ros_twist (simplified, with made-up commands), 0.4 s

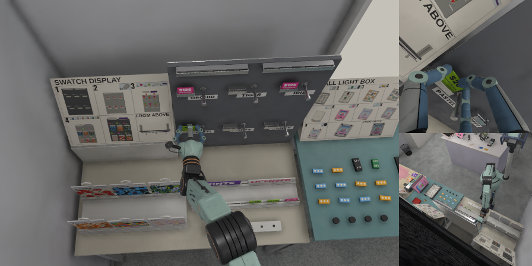R 763 208 275, 99 1 -17, 8 -90 43, 36, tips 0 -37 147, -6 -3 134, -29 18 147. Base. Camera 207 200 1425, 41 -2 -91, -5 -100 0

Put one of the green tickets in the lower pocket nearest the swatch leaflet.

twist: {linear: {x: 0.001, y: 0.010, z: -0.017}, angular: {x: -0.13, y: -0.01, z: 0.00}}
gripper: {position: 0.021}
thumb: {thumb_x: 0.000, thumb_y: 0.000, thumb_z: 0.000}
index: {index_x: 0.000, index_y: 0.000, index_z: 0.000}
middle: {middle_x: 0.000, middle_y: 0.000, middle_z: 0.000}
cmd_vel: {linear: {x: 0.000, y: 0.000}, angular: {z: 0.000}}
